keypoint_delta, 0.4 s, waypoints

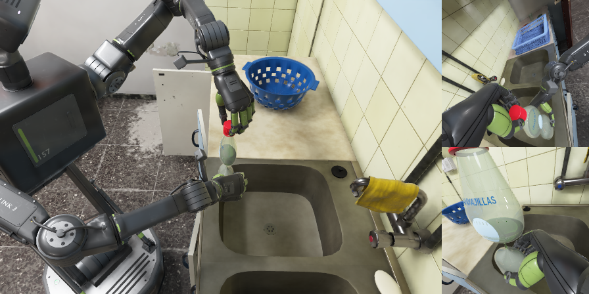R 43 758 619, -9 68 73, 99 1 12, 43, tips 15 16 124, 22 75 125, 4 74 125, -13 70 121, -27 71 109. L 39 545 618, 0 100 1, -56 -1 83, 24, tips 15 -27 124, 21 -67 126, 3 -66 126, -12 -59 122, -28 -61 109. Camera 837, 2 71 70, 100 -3 0

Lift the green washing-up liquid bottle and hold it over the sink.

R489499499537502509510502492t502527494i499484497m500491498r500496499l500500500 L500497500500501479502500520t503470488i499519494m501513494r500500500
